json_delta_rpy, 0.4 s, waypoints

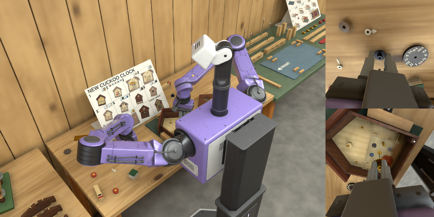R 324 -56 956, 0 0 -100, -87 -50 0, 11. L 389 250 871, 0 0 -100, -21 -98 0, 27. Base. Camera -563 742 2031, 61 -46 -64, -63 -77 -5

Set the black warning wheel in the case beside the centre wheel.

{"right": {"position": {"x": -0.1, "y": -0.3, "z": -0.5}, "rotation": {"roll": 0.0, "pitch": -0.1, "yaw": 0.0}, "grip": 0.00}, "left": {"position": {"x": 0.2, "y": -0.1, "z": -3.1}, "rotation": {"roll": 0.0, "pitch": -0.1, "yaw": 0.0}}}
